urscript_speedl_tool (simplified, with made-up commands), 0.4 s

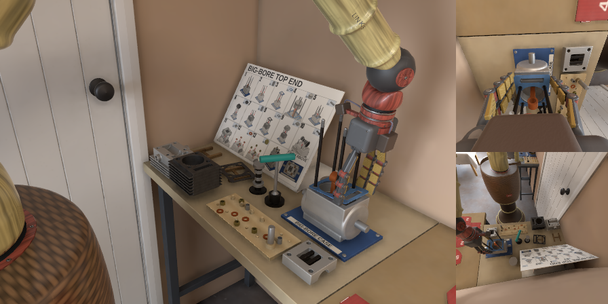R 276 438 706, -6 99 11, -81 1 -58, 83. Base. Camera 562, 0 44 90, 100 0 0

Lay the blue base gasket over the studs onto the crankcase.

speedl(in_tool([0.001, 0.004, 0.004, -0.03, 0.00, -0.01]), a=5)
rq_move(106)
set_base([0.000, 0.000, 0.000])
